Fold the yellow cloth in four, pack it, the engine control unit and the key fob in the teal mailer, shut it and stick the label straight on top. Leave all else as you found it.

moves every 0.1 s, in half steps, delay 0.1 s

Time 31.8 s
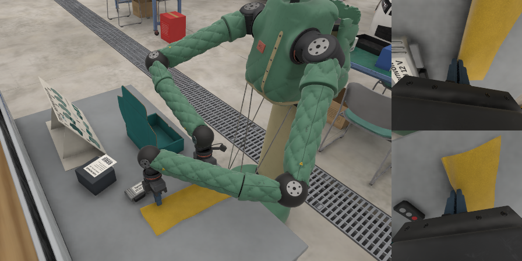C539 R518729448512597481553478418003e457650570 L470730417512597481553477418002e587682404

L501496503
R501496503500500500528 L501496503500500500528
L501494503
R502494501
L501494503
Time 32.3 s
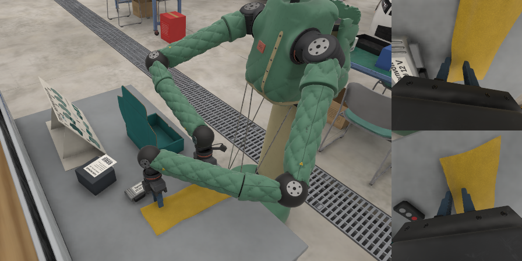C539 R518730448512597481553478418031e457650570 L470729417512597481553477418030e587682404

R501490503 L501492503
R499460504 L502464504500502500500
R497424508498498499500e486462503 L507434504500508500505e490466479
R480408523497490501500 L516434505503522499500e501456469
R461412542495482504500 L526452507506536499508
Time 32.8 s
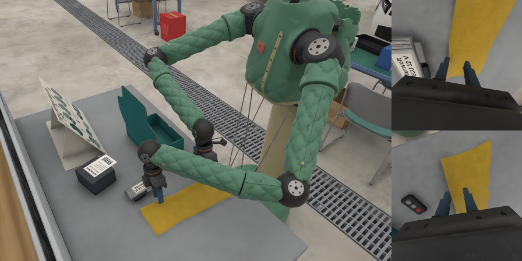C539 R518719449512597481554477419031e456645570 L471721418511597481549478416035e587679401

R441426565494474506500 L534474510508548498500
R427434579494468506503 L538484511508556498506
R416438586493464507500e464454608 L540490512509560497500
R413440589493464507500e470452609 L542492513509560497507
R416444589493464507500e477458609 L543494511509560497500
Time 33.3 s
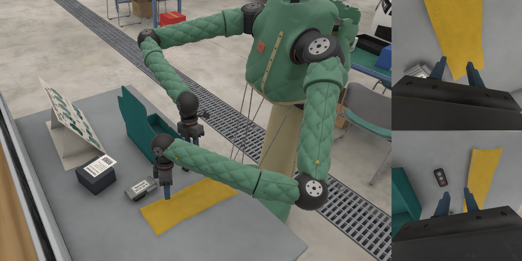C539 R500701467512597478575476438034e446631592 L480716420505599484505484401055e597672394

R416444589493462507500e483462611 L543494511511562498506
R417446587493462507500e489468612 L542494513511560498500
R412448591493464507500e495468614 L543494511510562499507
R413452589494464506500 L542494513508560498500
R413452586493464507503 L543494514509560497506
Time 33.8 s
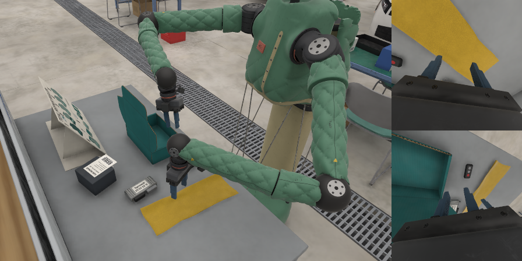C539 R477687491514596475592479468034e442620624 L491715422500600492450493414068e610665387

R411454585493464507500 L540500512509556497500
R409456584493462507500e514482592 L538506511508552498500
R409458584493462507500e517484585 L528524509508538498500
R409460582493464507500e518486576 L518538505506524499500
R441474555497476505500e511498545 L509532504503512499500
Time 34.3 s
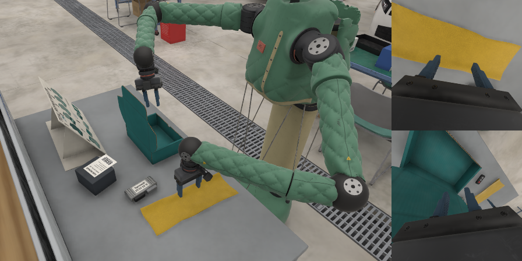C539 R453676513516595474599484502037e446614651 L500719425500600499418499443074e620661384

R477488521e502504511
Re498506489 L502500501
hold
hold
hold
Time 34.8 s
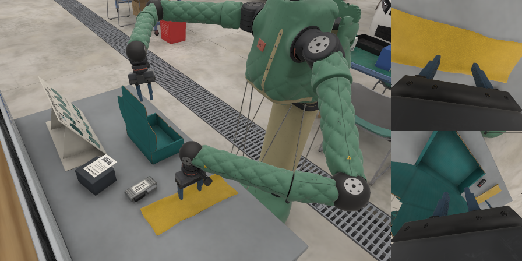C539 R448674517517595474598485510037e447613658 L501722425500600500416500446074e621660385

hold
L499494502
R503496502 L500494500
hold
hold
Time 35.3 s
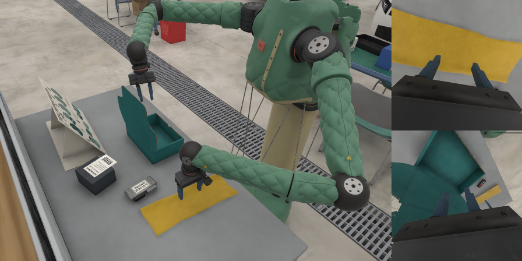C539 R448674517517595474598485510037e447613658 L500722425500600500416500446074e621661385

hold
L503506502
L504526501
L504544501
L504548501
L506540502500498500500
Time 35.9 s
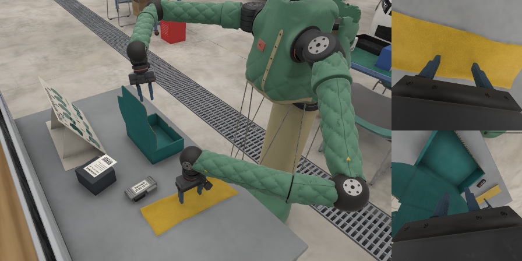C539 R448674517517595474598485510037e447613658 L501729424500600500416500446074e621662385

L504524501
L502510501
L501508503
L502508501498500499490
L500506500
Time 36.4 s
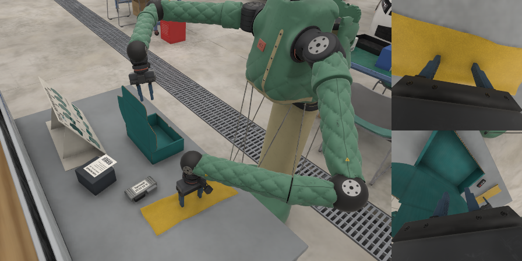C539 R448674518517595474598486510037e447613658 L502733424500600500416500445074e622664386

L498506499500500500490
hold
L500504500500500500490
L500504500500500500490
L498504499500500500490
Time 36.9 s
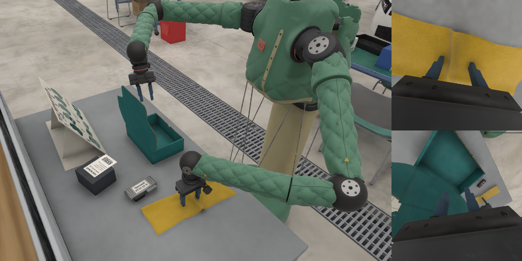C539 R448674518517595474598485510037e447613658 L501733424500600500416500445054e621664386

L498504499500500500490
L500504500500500500490
L500504500500500500490
L500504500498500499490
L498504499498500499490
